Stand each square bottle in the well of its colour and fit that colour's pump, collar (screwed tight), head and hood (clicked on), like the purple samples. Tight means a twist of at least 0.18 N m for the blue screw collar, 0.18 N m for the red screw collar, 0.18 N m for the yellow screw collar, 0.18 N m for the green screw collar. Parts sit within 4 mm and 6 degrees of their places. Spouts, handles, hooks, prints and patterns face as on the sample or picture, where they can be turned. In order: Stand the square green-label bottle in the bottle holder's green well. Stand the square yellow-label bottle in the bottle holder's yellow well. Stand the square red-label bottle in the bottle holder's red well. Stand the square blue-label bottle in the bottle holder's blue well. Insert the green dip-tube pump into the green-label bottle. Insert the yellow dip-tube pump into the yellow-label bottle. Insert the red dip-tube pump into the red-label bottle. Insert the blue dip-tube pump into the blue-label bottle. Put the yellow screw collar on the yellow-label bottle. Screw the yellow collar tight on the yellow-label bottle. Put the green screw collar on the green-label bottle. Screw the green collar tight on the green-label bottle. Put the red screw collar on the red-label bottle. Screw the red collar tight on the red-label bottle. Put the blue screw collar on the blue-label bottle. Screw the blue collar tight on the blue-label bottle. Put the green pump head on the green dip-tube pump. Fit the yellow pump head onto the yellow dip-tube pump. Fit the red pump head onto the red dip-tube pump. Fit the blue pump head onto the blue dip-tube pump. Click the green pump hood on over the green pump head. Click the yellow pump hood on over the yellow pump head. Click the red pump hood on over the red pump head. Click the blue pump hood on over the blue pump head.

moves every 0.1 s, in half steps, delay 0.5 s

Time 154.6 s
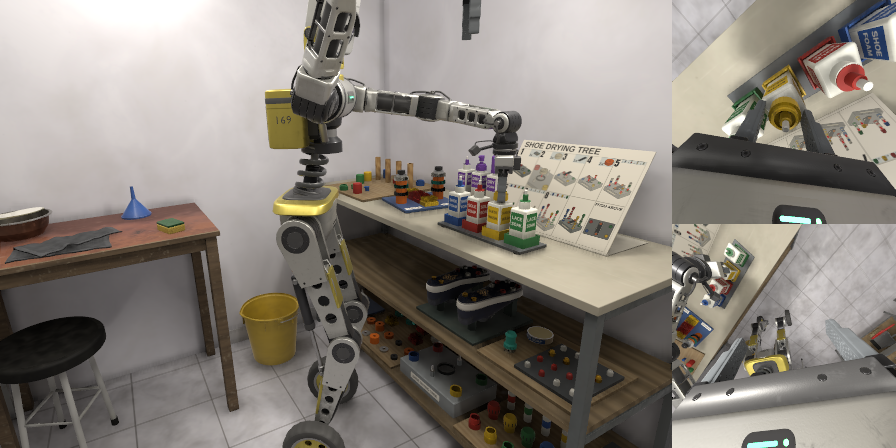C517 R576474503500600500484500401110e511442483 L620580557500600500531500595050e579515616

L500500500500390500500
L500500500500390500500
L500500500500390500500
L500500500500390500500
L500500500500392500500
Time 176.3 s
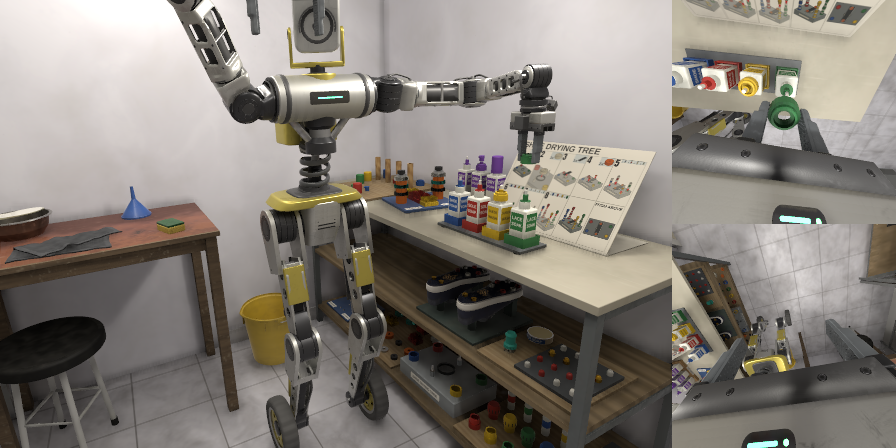C517 R481474459500600500411500454110e425442499 L630551540500600500539500408040e612506609

R500502500 L500502500
R500510500e500510500 L500510500e499508502
R500526500e500526500 L500526500e499526502
R500542500e500540500 L500542500e499540502
R500550500e498546499 L500548500e499544502
R500548500e498546499 L500546500e499544502
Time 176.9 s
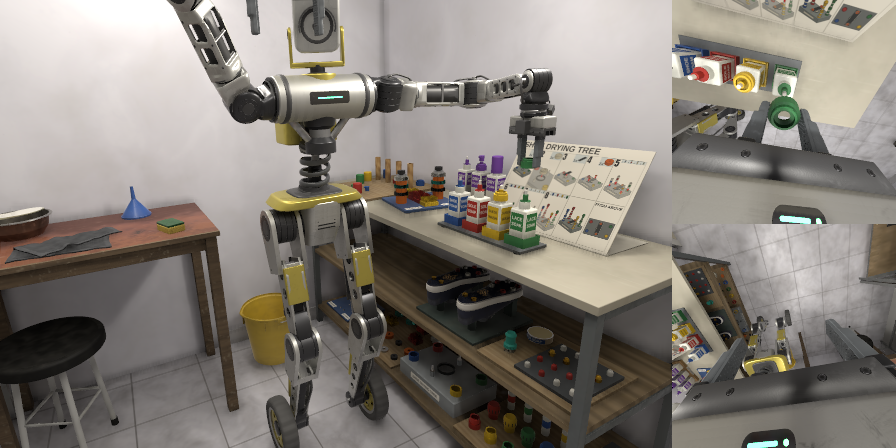C517 R481474459500600500411500454110e425442499 L630553539500600500543500410040e612506608

R500538500e502542501 L500538500e500544500
R500522500e504530502 L500524500e500532500
hold
hold
hold
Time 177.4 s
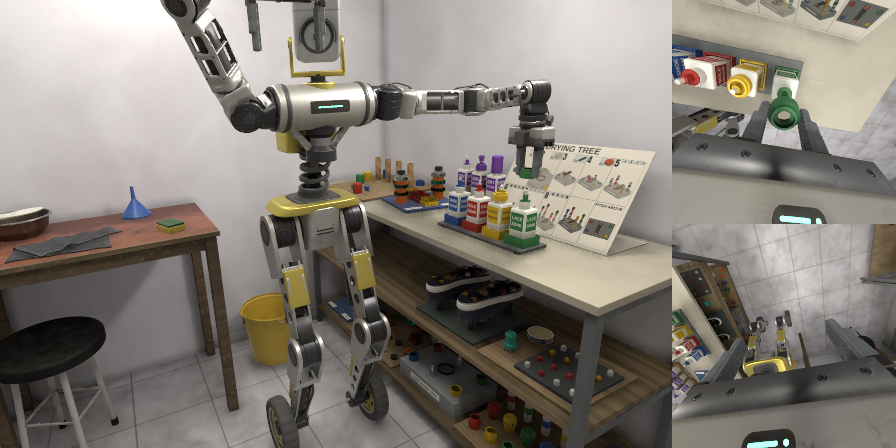C517 R481484459500600500411500454110e425452499 L630563539500600500543500410040e612515609

hold
hold
L498518499
L499536497499500502500
L499542497
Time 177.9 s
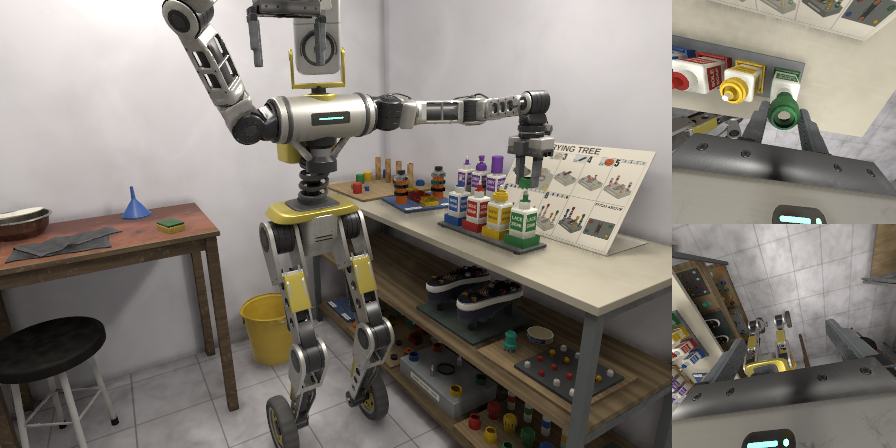C517 R481487459500600500411500454110e425455499 L630567539500600500543500410040e612519609

L501538498
L500534500
L499526502
L499518502
L500512500498506499500
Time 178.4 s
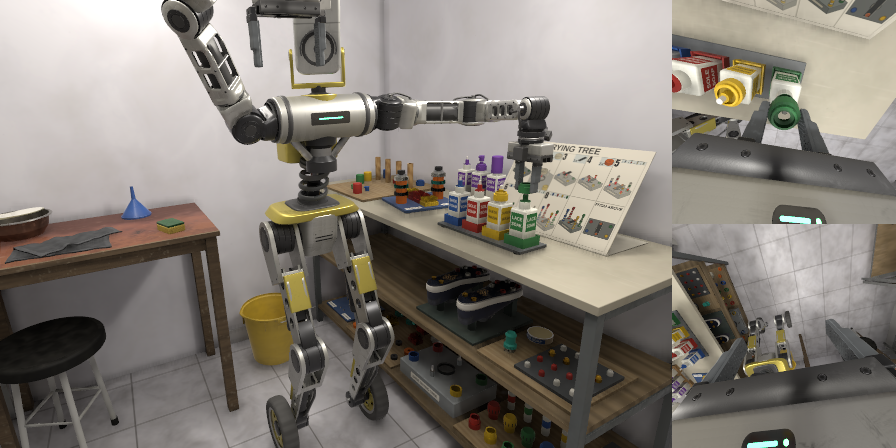C517 R481488459500600500411500454110e425455499 L630571539499600500543500410040e612520609

L500506500498544499500
L500506500500586500500
L500506500500606500500
L500506500500610500500
L502506501500612500500
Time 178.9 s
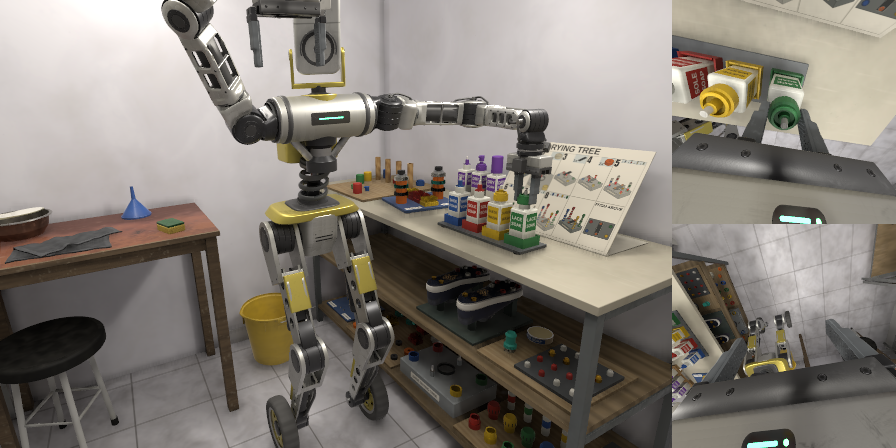C517 R481488459500600500411500454110e425455499 L630578539500600500541500409040e612521609

L503506499500612500500
L501506498500612500500
L500506500500612500500
L500506500500612500500
L500506500500612500500
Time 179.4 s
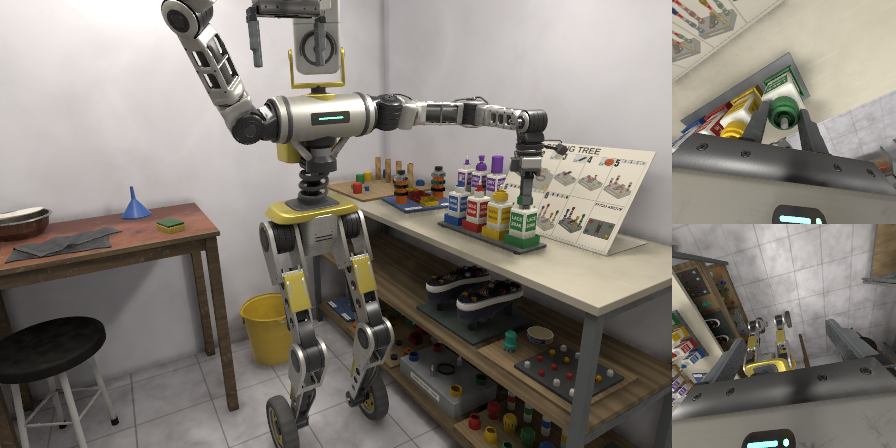C517 R481488459500600500411500454110e425455499 L630579539500600500455500411040e612521609

L501506498500612500500
L501506498500612500500
L500506500500612500500e502496496
L500506500500612500500
L500506500500610500500
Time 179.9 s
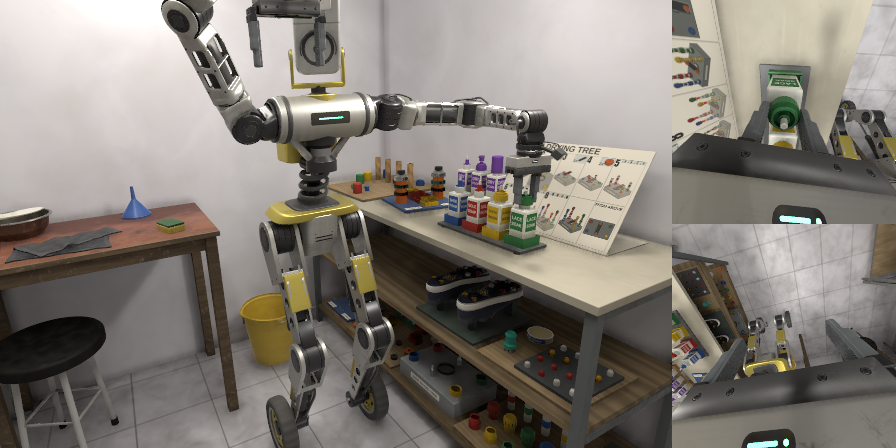C517 R481488459500600500411500454110e425455499 L630579539500600500400500490040e612522609

L500506500501610498500
L500506500501612498500
L500506500500612500500
L500506500500612500500
L499506502500612500500
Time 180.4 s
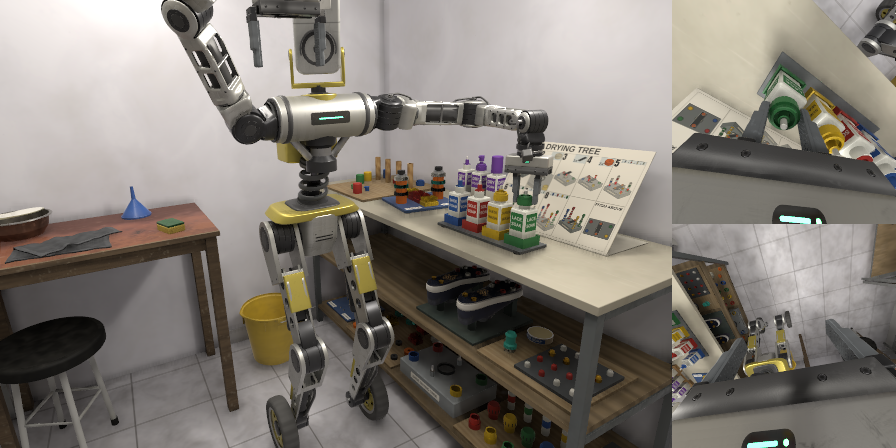C517 R481488459500600500411500454110e425455499 L630579539500600500438500579040e612521609

L499506502500612500500
L499506502500606500500
L500506500502578501500
L502506501502546501510
L501506503500522500500
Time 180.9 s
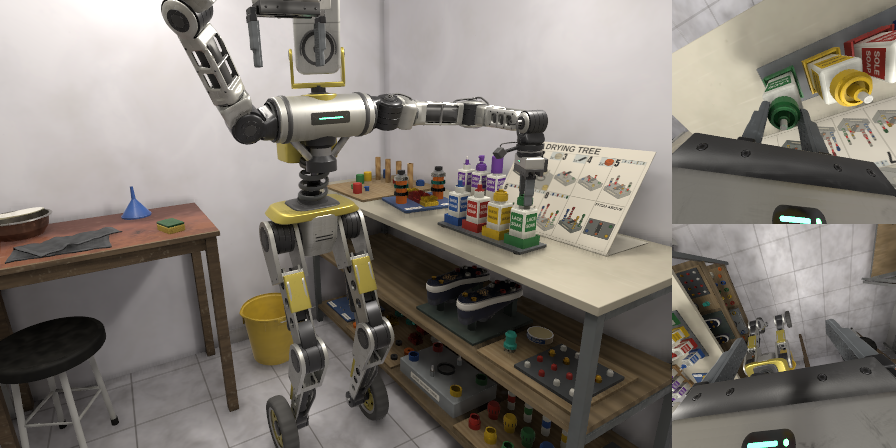C517 R481488459500600500411500454110e425455499 L630579539501600500534500594040e612521609

hold
hold
L498498499500492500500
L501498498500454500500
L501500498500414500500
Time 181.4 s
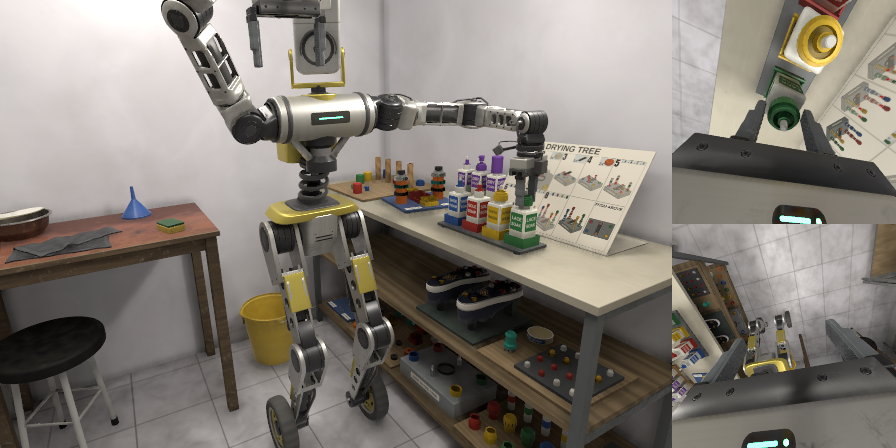C517 R481488459500600500411500454110e425455499 L630580539500600500581500559050e612522609

L500500500500392500500e503492499
L499500502500388500500
L500498500500388500500
L500502500500390500500
L500500500500390500500
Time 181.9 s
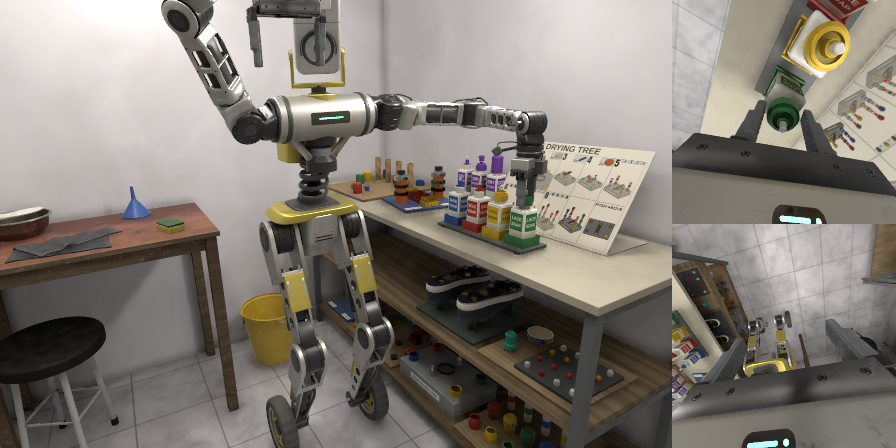C517 R481488459500600500411500454110e425455499 L630580539501600500559500581050e612522609

L500500500500388500500
L500500500500388500500
L500500500500388500500
L500500500500388500500
L500500500500388500500
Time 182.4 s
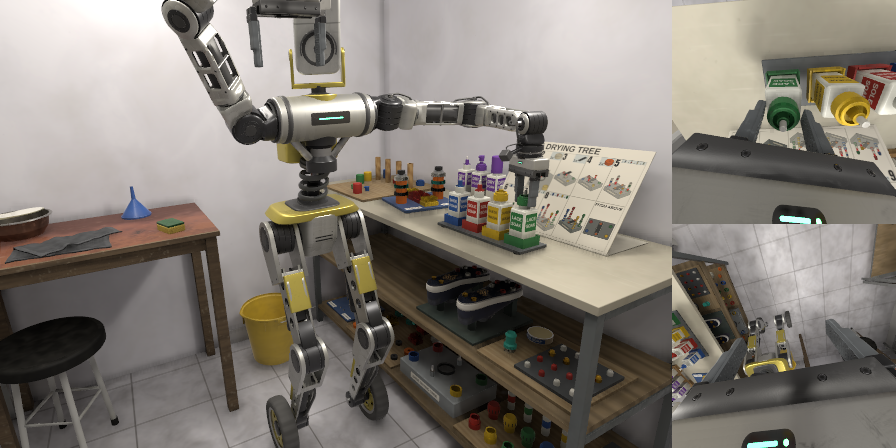C517 R481488459500600500411500454110e426455499 L630580539501600500462500593050e612521609

L500500500500390500500
L500500500500390500500
L500500500500388500500
L500500500500388500500
L500500500500388500500
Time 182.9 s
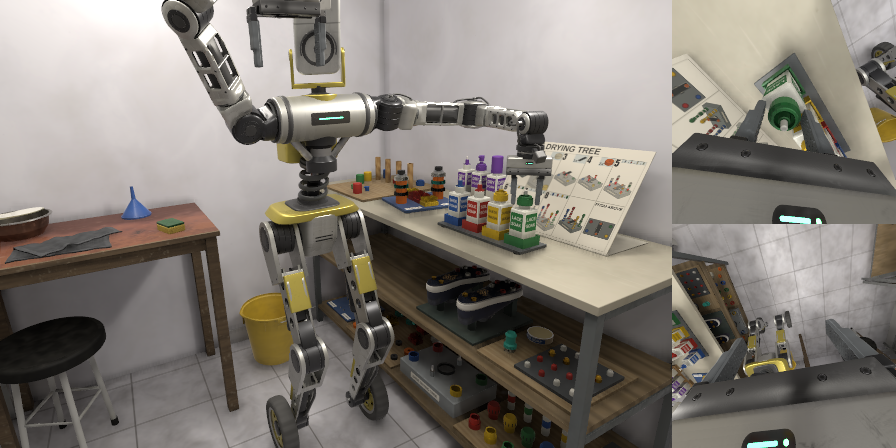C517 R481488459500600500411500454110e425455499 L630580539500600501401500516050e612522608

L500500500500388500500
L500500500501388498500
L500500500501390498500e502492501
L500502500500390500500
L500500500500388500500
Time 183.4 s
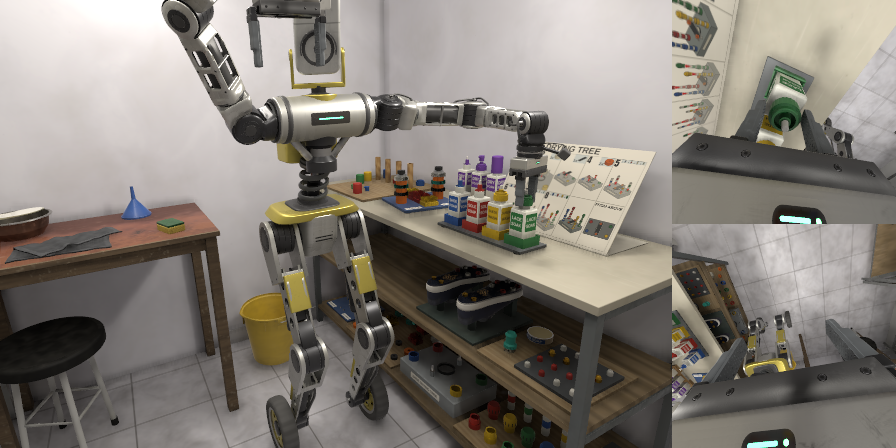C517 R481488459500600500411500454110e425455499 L630580539499600500435500424050e612522609

L500502500500388500500
L500500500500388500500
L500498500500388500500
L500500500500394500500
L500500500500424500500
